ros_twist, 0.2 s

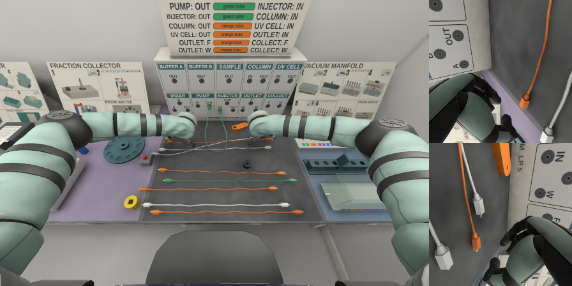R 567 -269 895, -7 -71 -70, 99 4 -14, 13, tips 14 21 90, 14 58 92, 5 37 62. L 554 219 896, -10 71 -70, -99 0 13, 13, tips 14 -21 91, 14 -57 91, 6 -36 62. Base. Head 0 46. Camera 126 0 1388, 62 0 -79, 0 -100 0

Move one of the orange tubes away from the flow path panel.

right_twist: {linear: {x: 0.001, y: -0.005, z: -0.006}, angular: {x: 0.03, y: 0.00, z: -0.05}}
right_gripper: {position: 0.013}
right_thumb: {thumb_x: 0.000, thumb_y: 0.000, thumb_z: 0.000}
right_index: {index_x: 0.000, index_y: 0.000, index_z: 0.000}
right_middle: {middle_x: 0.000, middle_y: 0.000, middle_z: 0.000}
left_twist: {linear: {x: -0.001, y: 0.012, z: -0.009}, angular: {x: -0.04, y: 0.01, z: 0.07}}
left_gripper: {position: 0.013}
left_thumb: {thumb_x: 0.000, thumb_y: 0.000, thumb_z: 0.000}
left_index: {index_x: 0.000, index_y: 0.000, index_z: 0.000}
left_middle: {middle_x: 0.000, middle_y: 0.000, middle_z: 0.000}
cmd_vel: {linear: {x: 0.000, y: 0.000}, angular: {z: 0.00}}
head: {pan: 0.00, tilt: 0.00}
